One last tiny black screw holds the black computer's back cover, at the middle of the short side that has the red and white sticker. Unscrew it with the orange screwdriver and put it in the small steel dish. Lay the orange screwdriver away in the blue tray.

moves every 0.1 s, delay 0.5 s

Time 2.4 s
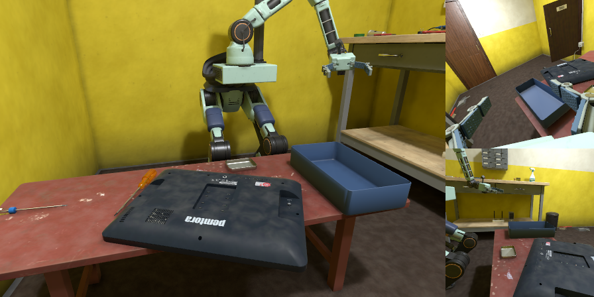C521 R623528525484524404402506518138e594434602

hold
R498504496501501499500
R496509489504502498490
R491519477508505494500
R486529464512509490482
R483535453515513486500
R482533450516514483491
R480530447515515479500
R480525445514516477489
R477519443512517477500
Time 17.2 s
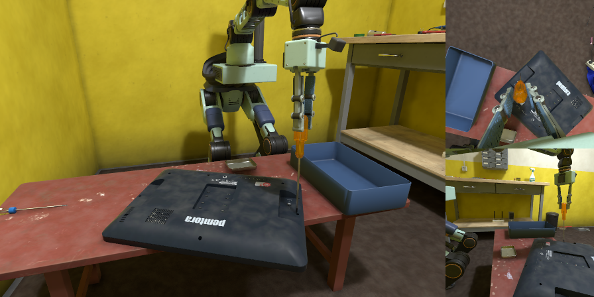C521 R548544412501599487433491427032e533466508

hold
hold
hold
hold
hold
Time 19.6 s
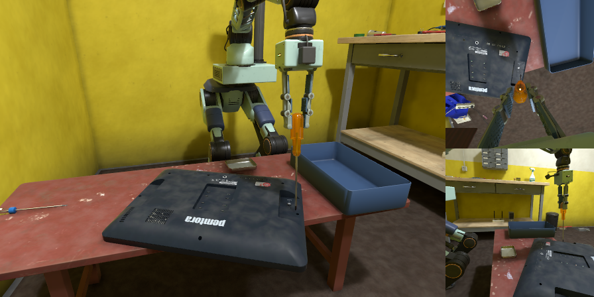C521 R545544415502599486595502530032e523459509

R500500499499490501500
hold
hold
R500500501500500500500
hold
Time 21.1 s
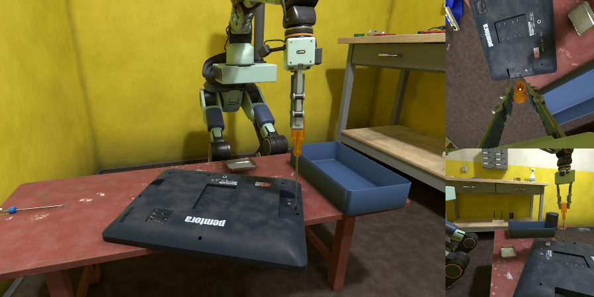C521 R545543413502599486513514598032e522465507

hold
R500502500
R500503500
R500504500500499500500
R500503500500498501500
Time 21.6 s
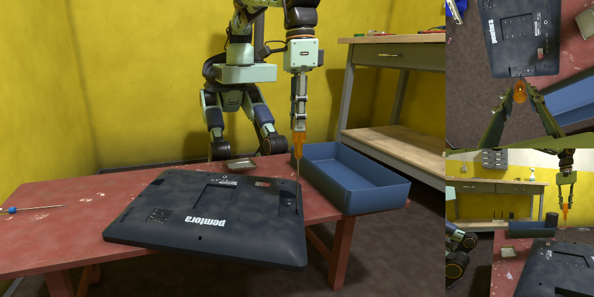C521 R545544411502599486506514599032e524469507

hold
hold
hold
R500501500
hold
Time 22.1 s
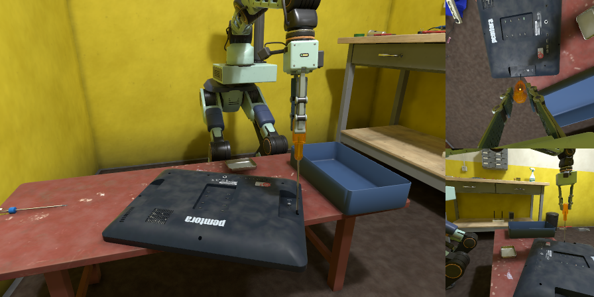C521 R545545411502599486505514599032e524469506

hold
R500499500500498500500
R500499499500496501500
R500499499500496501500
R500501500
R499502501500498500500
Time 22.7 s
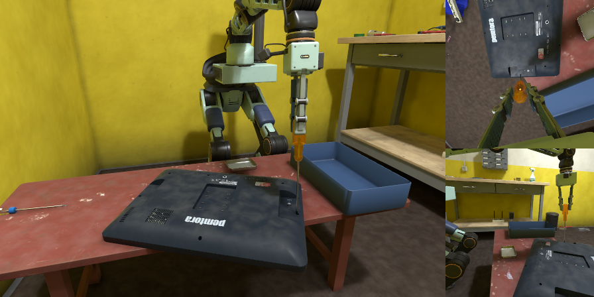C521 R545546411502599486504514599032e524470506

R500503501
R500504501500498501500
R500506501500496501500
R500506501500491501500
R500506500500485502500
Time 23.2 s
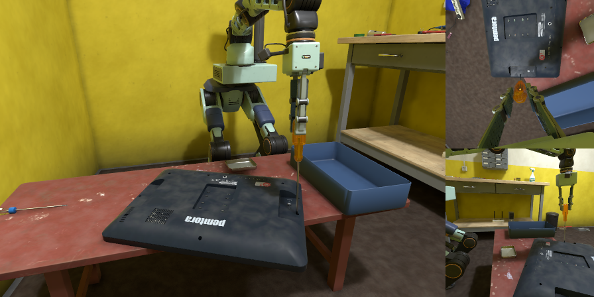C521 R545546411502599486499514599032e525471506

R501506499500478504500
R501505499500475504500
R502504499500477504500
R501502498500478504500
R502502498500472504500
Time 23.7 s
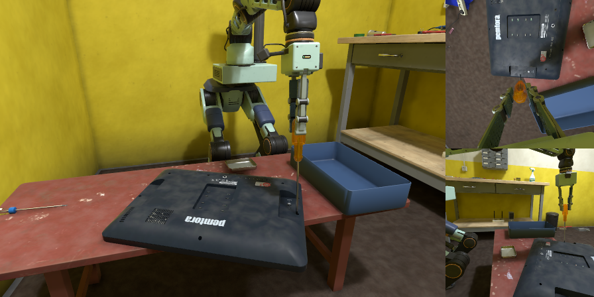C521 R545546411502599485490515598032e523469506

R502502499500465505500
R503502500499461506500
R503502500499459506500
R502502500500459506500
R503502501500462506500
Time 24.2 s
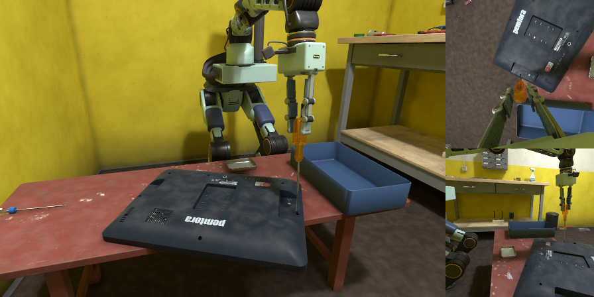C521 R546546410502599486450513585032e525472506

R502502501500476504500
R500502500500492501500
hold
hold
R500499500
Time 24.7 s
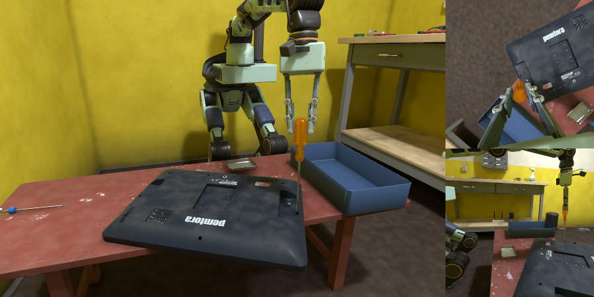C521 R547546410502599486405506531032e527474506

R500496500500504500500
R498494499500523497500
R497493499501544493500
R496496500501554492500
R496499502501554492500
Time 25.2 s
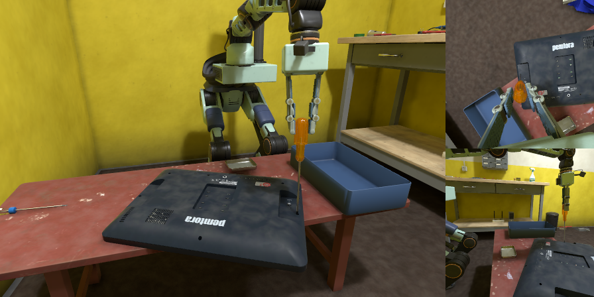C521 R548546410502599486400503509032e528474506

R496499504501554492500e487487500
R495499504501554492500e487489501
R496500504501555492500
R497500505502555492500
R498500506502554492500
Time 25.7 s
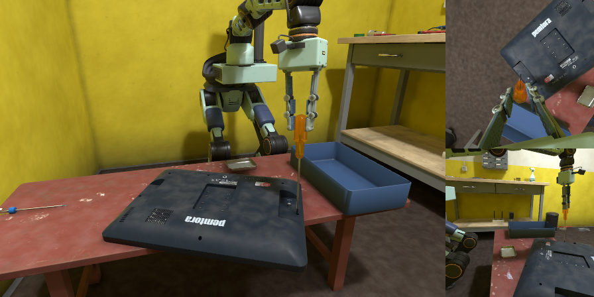C521 R546544410502599486428511569032e528473506

R499500506501554492500
R499500505501554492500
R499500506502554492500
R500500505501556492500
R501499505501555492500
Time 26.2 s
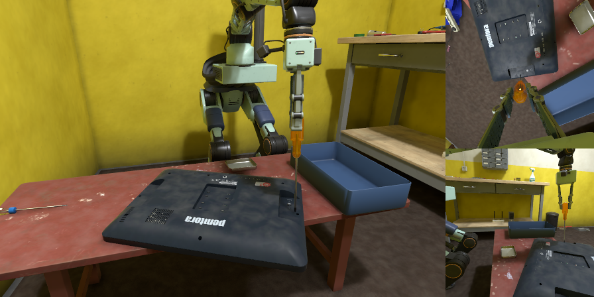C521 R544544412502599486526513596032e522466507

R503499503501554492500
R504500502501555492500
R504500501501554492500e505498500
R503499500501554492500e505500499
R503500499501554492500
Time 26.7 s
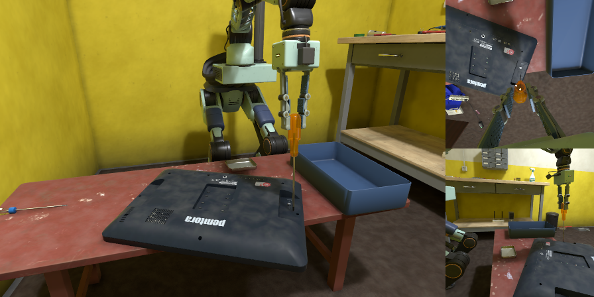C521 R544544415502599486597502525032e521459509

R503499499501556492500
R503499498501556492500
R503499497501555492500
R502500497501555492500
R501499496501556492500
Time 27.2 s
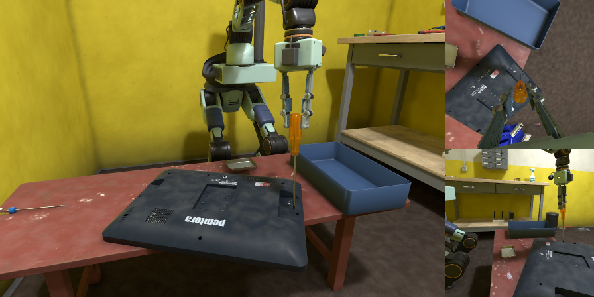C521 R546544416502599486570489429032e525457510

R500499496501555492500
R500500497501551493500
R500500498500532496500
R500499499500511499500
hold
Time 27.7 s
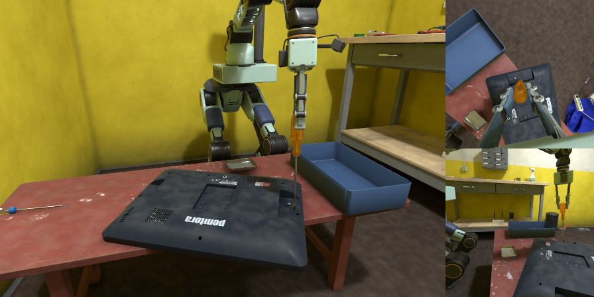C521 R547544415502599486470487405032e530458510

hold
R500500500500500500500
hold
hold
hold
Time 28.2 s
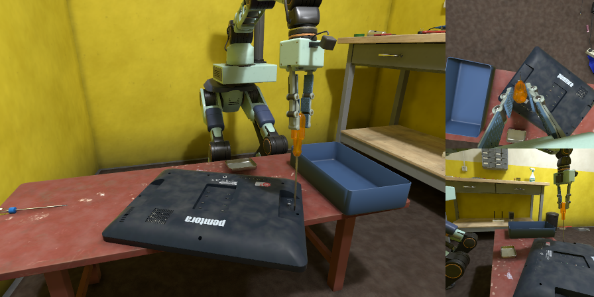C521 R547544414502599486421493438032e533461509

hold
R504500495500498500500
R507501492500496500500
R505505495500495501500
R501505498499495501500
R500503499500496500500
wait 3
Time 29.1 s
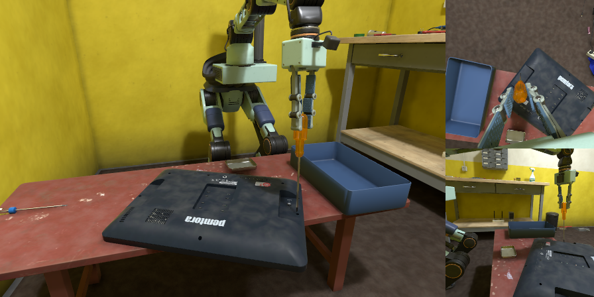C521 R548544412502599487423493436032e533467508

R499500500500497501500
R498502500499491502500
R498502501499472504500
R499502503499453507500
R499502504499446508500
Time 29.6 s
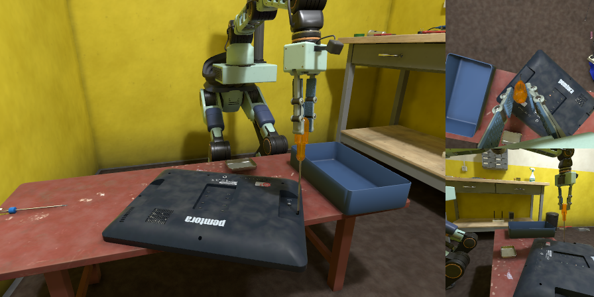C521 R549546411503599486427493432032e533469507

R499502504499445508500e491492500
R497502504500443508500
R497502503500443508500
R497502503500444508500
R497502502500444508500
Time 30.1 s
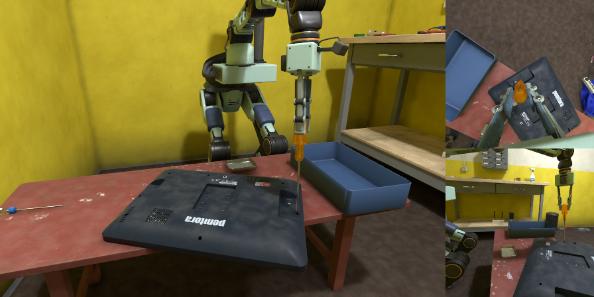C521 R548546412502599486462488409032e533467508

R496502502500443509500
R496502501500444509500
R495501500500443509500
R496501499500444509500
R497501498499443509500
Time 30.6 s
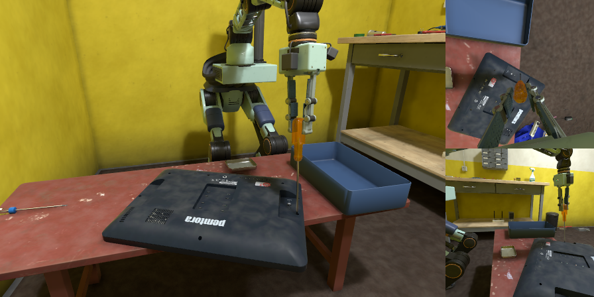C521 R547546413502599485563487424032e528462508

R497501497499444509500
R498501497499443509500
R499501496499444509500
R500501496499443509500
R501501496499443508500
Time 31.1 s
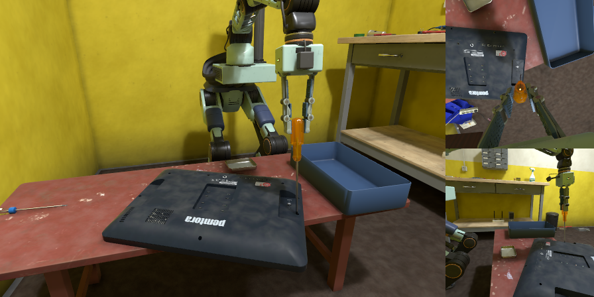C521 R545546413502599486598501521032e525463508

R502501497499443508500
R503501498499442509500
R504501499499443509500
R504501499499444508500
R504502500499444508500
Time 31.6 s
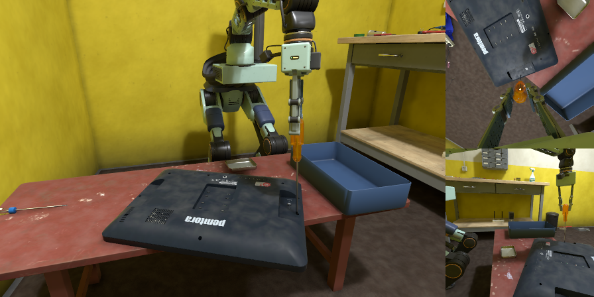C521 R544546411502599486527513596032e525468507

R504502501500448508500
R502502501500468505500
hold
hold
hold
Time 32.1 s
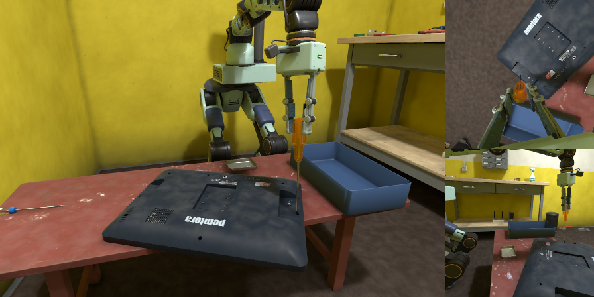C521 R546546410502599485426511566032e527473506

R500499500
R500496500501504500500
R499493500501523497500
R498493500501543495500
R496495501501553493500
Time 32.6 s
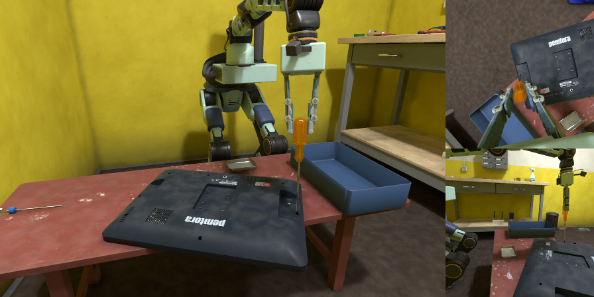C521 R547546410503599486403506522032e527473506

R496499502501553492500e487486502
R495499503501553492500e484486502
R497500504501552492500e488486502
R497499505501553492500
R496499506501553492500
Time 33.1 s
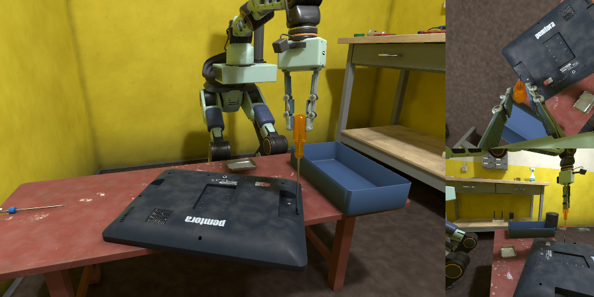C521 R546544410502599486422510562032e529475506

R497500505502553492500
R499500505502555492500
R500500506502553493500
R500499506501554493500
R501500504501553492500
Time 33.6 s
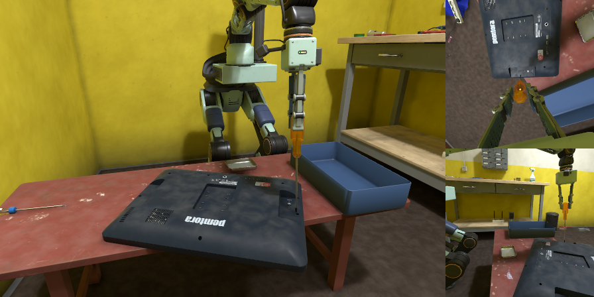C521 R544544412502599486513514598032e523466507

R502500504501554492500
R502500503501553492500
R503500502501553493500
R503499500501555492500
R504500500501555492500e505501499
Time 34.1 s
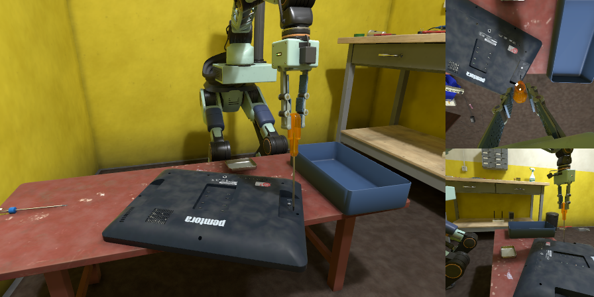C521 R543544415502599486593503537032e522460509

R504499499501554492500
R503500498501553492500
R502499498501554492500
R502499498501555492500
R502499497501553493500
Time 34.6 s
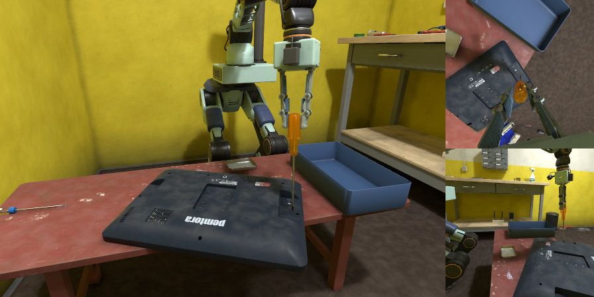C521 R545544416502599486579490440032e526457510

R501499496501553493500
R500500496501553493500
R500499497501549493500
R500499498500531496500
R499499499
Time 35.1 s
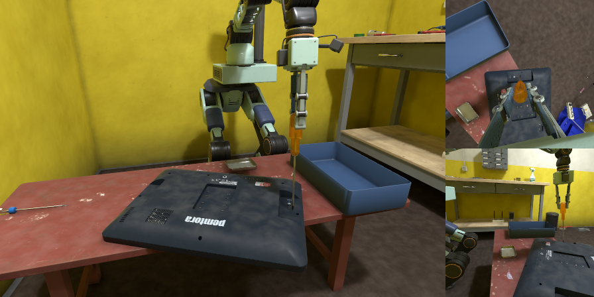C521 R546544415502599486487487402032e530458510

R500499500500502500500
R500500500
hold
hold
hold
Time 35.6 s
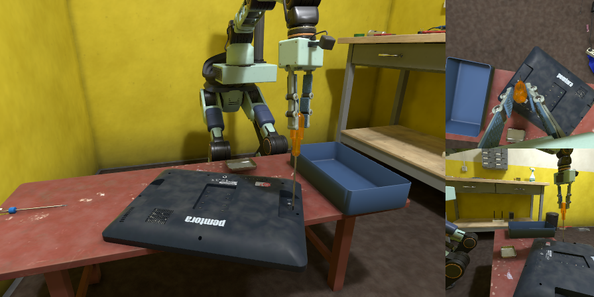C521 R546543413502599486421493440032e533461509

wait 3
R504501495500498500500
R507502491499496500500
R506505493499495501500
R503504497499494501500
hold
hold
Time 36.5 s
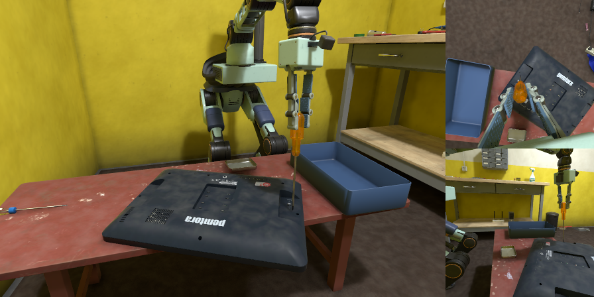C521 R546543413502599486421493440032e533461509

hold
hold
R500502501500497500500
R500504502500490501500
R500504504500472504500
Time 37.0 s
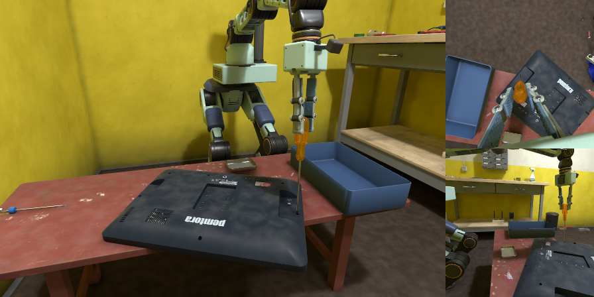C521 R549545411502599485426492434032e534469507

R501503505499454507500
R500503505499445508500
R499503505500444509500
R498503505500444509500
R497503505500443509500e489495500
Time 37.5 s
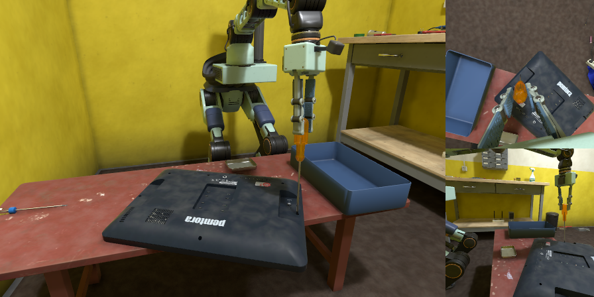C521 R549546411502599485435490425032e534468508

R495503504500443509500
R495503503500444508500
R495503502500443509500
R495502501500443509500
R495502501500443509500
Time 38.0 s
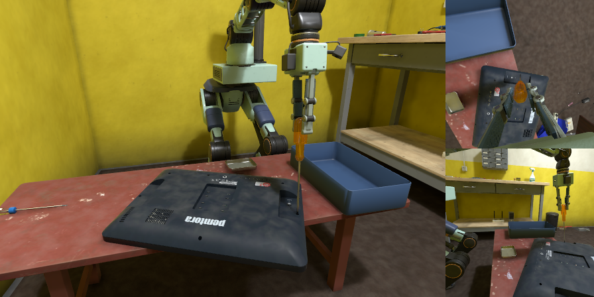C521 R549546414502599484534485407032e532461509

R494502500500444509500
R495502498500443510500
R496502497499444509500
R497502497499444509500
R498502496499443509500
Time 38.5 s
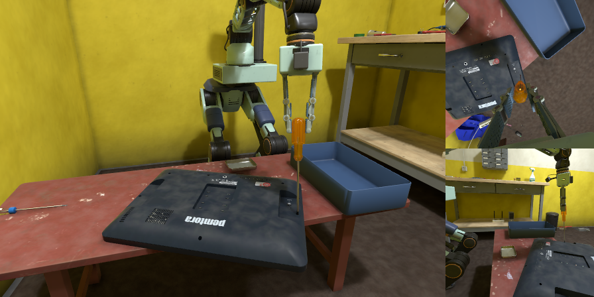C521 R546547414503599485599495487032e526459509

R499501496499443509500
R499502496499444508500
R501502496500444509500
R502502497500444509500
R503502498499443509500
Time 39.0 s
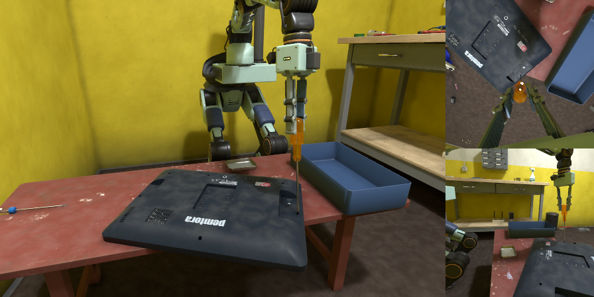C521 R545546413502599485556511582032e523462508

R502502499500444508500
R503502499500444509500
R504502500499447509500
R502503501500467506500
hold
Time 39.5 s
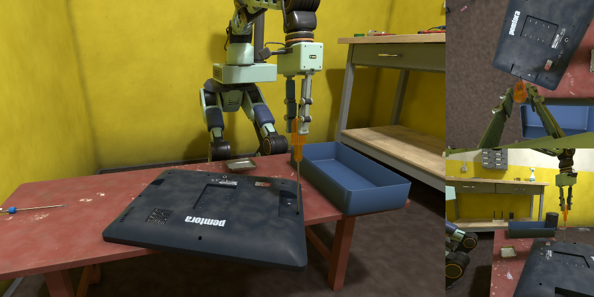C521 R545546411502599485452514587032e524468507

hold
hold
R500500500
R499497500501504500500
R498494500501523497500
